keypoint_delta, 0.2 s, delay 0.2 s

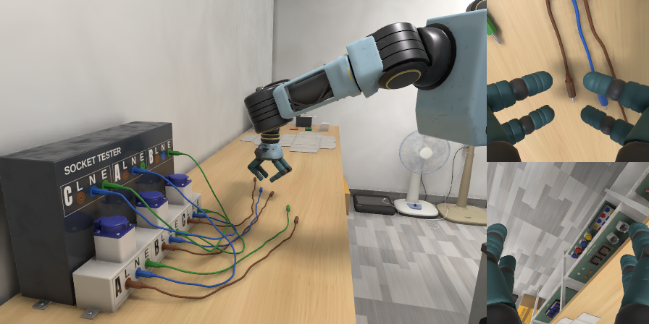R 670 57 1068, 0 100 0, -96 0 -27, 112, tips 19 -66 131, 19 66 131, -19 66 131, -19 -66 131. L 85 357 1090, -1 100 -2, -87 0 50, 23, tips 19 20 109, 19 -20 109, -19 -20 109, -19 20 109. Base. Camera 416, 0 26 97, 100 0 0

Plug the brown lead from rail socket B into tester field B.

R500500500 L504550508511500486490500510t500495499i500506498m500506498r500494498 B500500500
